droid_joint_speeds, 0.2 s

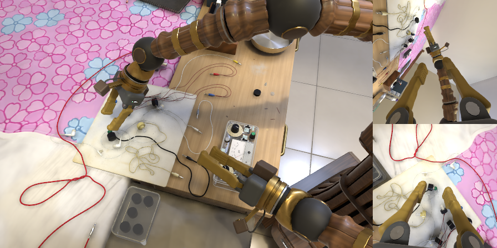R joints 113 14 -30 59 66 -34 116, 666 -500 88, 58 -4 -81, -7 -100 0, 38. L joints 102 -4 55 80 127 -28 124, 531 -242 182, 40 -91 -9, 70 24 67, 35. Torso joints 156. Camera 703 -27 731, -26 -47 -84, -88 48 0

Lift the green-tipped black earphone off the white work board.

[0.02, -0.01, -0.02, 0.00, -0.02, -0.02, 0.04, 0.62, 0.03, 0.00, 0.01, 0.00, 0.01, 0.02, 0.01, 0.65, -0.075]
